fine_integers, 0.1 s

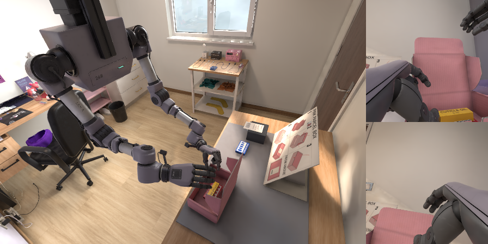R 636 -81 297, 58 62 -53, 70 -6 71, 54, tips 15 12 124, 24 81 125, 5 82 126, -14 82 122, -35 82 110. L 592 68 110, 59 -60 -54, -76 -17 -63, 29, tips 16 -18 122, 24 -81 126, 5 -44 74, -11 -40 66, -27 -38 59. Base. Camera 826 -418 865, -49 60 -63, 81 58 -8
63601,-8149,29744,16606,20979,14792,5442,1475,1206,12424,2357,8091,12529,500,8206,12577,-1386,8153,12192,-3534,8176,10955,59245,6828,11039,-18608,20084,-14957,2888,1592,-1827,12228,2355,-8074,12557,500,-4355,7426,-1131,-4012,6609,-2710,-3782,5907,0,0,0

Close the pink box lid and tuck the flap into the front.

66125,-8035,33584,16189,20568,14879,5494,1520,1262,12369,2340,8111,12529,500,8188,12574,-1407,8185,12210,-3540,8135,10952,58491,6924,10105,-18397,20147,-14896,4387,367,-280,11981,2294,-8088,12554,500,-4362,7384,-1153,-4006,6541,-2715,-3780,5915,-4,16,-2
